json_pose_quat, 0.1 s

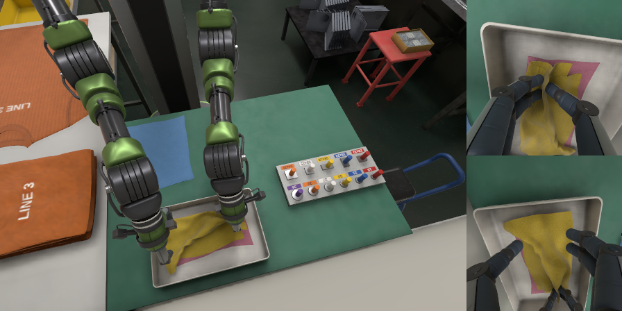R 734 -46 79, 0 0 -100, -100 1 0, 61, tips 0 -40 145, 12 39 147, -12 39 147. L 714 131 39, 0 0 -100, 100 2 0, 0, tips 0 9 147, 12 -9 148, -12 -7 147. Base. Camera 861 95 707, -45 11 -89, 24 97 0
{"right": {"position": [0.734, -0.046, 0.079], "rotation": [0.001, 0.704, -0.710, 0.000], "gripper": 0.061, "thumb": [0.000, -0.040, 0.145], "index": [0.012, 0.039, 0.147], "middle": [-0.012, 0.039, 0.147]}, "left": {"position": [0.714, 0.131, 0.039], "rotation": [0.002, -0.699, -0.715, -0.001], "gripper": 0.000, "thumb": [0.000, 0.009, 0.147], "index": [0.012, -0.009, 0.148], "middle": [-0.012, -0.007, 0.147]}, "base": [0.000, 0.000, 0.000]}

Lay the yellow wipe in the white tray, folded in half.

{"right": {"index": [0.012, 0.038, 0.147]}, "left": {"position": [0.715, 0.134, 0.049], "thumb": [0.000, -0.011, 0.137], "index": [0.012, 0.008, 0.140], "middle": [-0.012, 0.007, 0.141]}}
